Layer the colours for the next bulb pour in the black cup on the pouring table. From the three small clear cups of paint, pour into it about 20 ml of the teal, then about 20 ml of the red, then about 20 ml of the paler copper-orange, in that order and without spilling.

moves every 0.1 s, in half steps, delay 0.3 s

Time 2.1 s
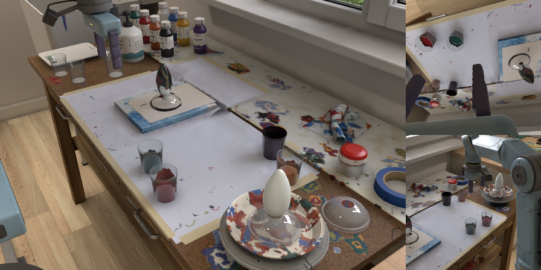C533 R445584460499600500445499584072e364530445

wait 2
R498500502 B500499500
R498500504
R498500504 B500498500
R496500506 B500497500
R496500506 B500495500
R494500508 B500495500
R494500508 B500494500
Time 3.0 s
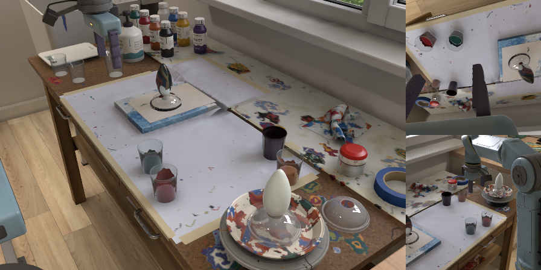C533 R445584460499600500445500584072e364530445

R492500510 B500494500
R492500510 B500493500
R492500514 B500492500
R492500514 B500492500
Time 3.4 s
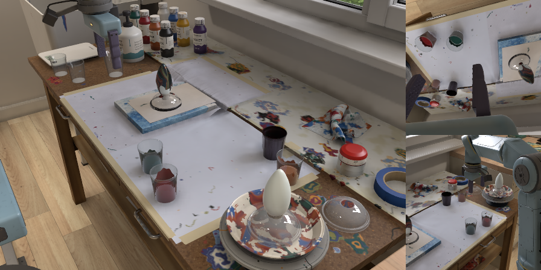C533 R445584460499600500445500584072e365530443

R490500514 B500491500
R487500516 B500490500
R489500516 B500489500
R489500520 B500489500
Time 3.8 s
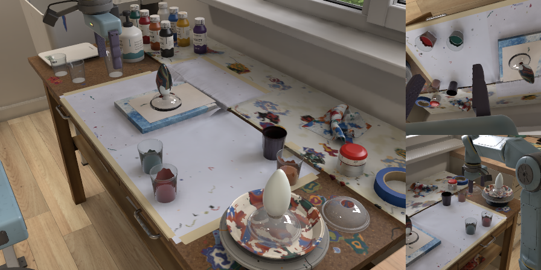C533 R445585460499600500445500584072e365530440

R489500520 B500489500
R487500520 B500488500
R487500520 B500487500
R485500522 B500487500
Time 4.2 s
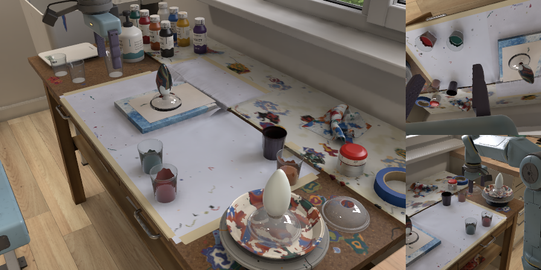C533 R445584460499600500445500584072e366529437

R485500522 B500486500
R485500524 B500486500
R485500524 B500485501
R483500527 B500485501
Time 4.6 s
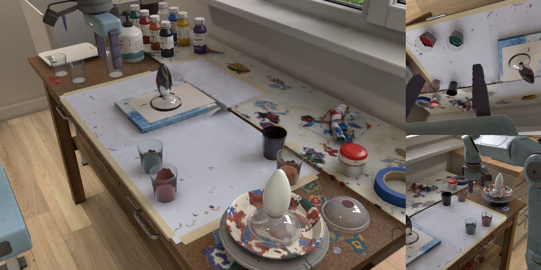C533 R445585460499600500445500584072e368529432

R483500525 B500485500
R483500527 B500484500
R483500527 B500483500
R483500527 B500483500
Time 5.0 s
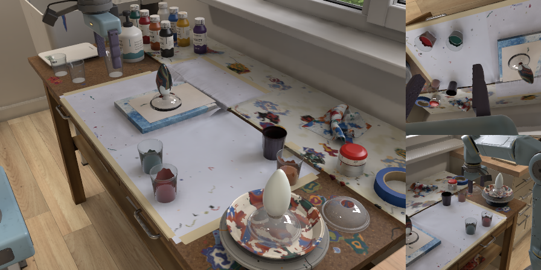C533 R444584460499600500445500584072e370529427

R481500529 B500484500
R481500529 B500484500
R483500527 B500483500
R483500529 B500483500
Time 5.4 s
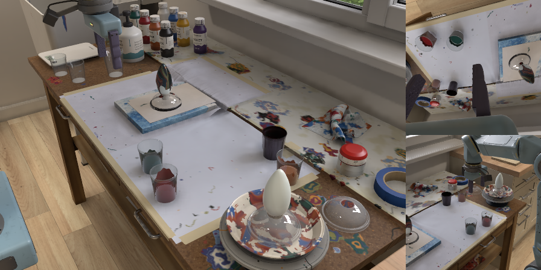C533 R445584460499600500445500584072e372529422

R481500529 B500483500
R481500529 B500483500
R481500529 B500482500
R483500529 B500482500
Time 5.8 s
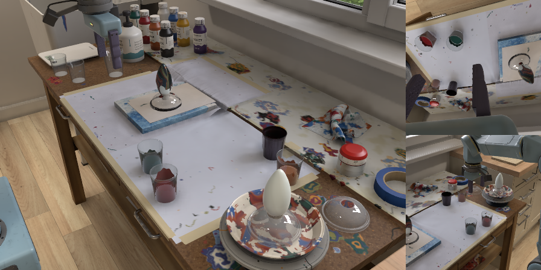C533 R445584460499600500445500584072e375529416

R483500529 B500483500
R481500531 B500483500
R481500529 B500483500
R483500527 B500483500
